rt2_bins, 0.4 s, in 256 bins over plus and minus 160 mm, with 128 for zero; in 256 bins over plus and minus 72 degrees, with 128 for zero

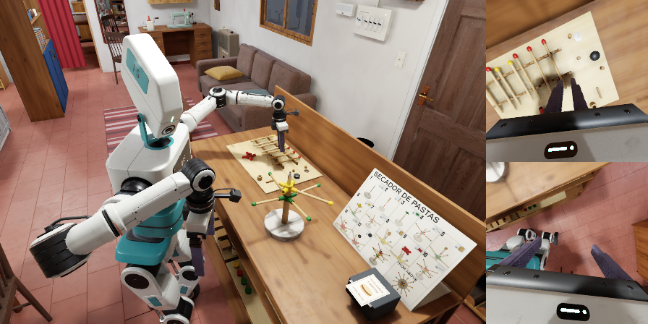R 294 -327 290, 0 0 -100, 0 -100 0, 128. L 518 503 132, 13 1 -99, 28 -96 3, 20. Base. Camera 449 -853 949, -8 82 -56, 99 11 1

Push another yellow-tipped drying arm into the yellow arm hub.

0 128 128 128 128 128 128 0 98 210 103 127 137 145 216 128 128 128
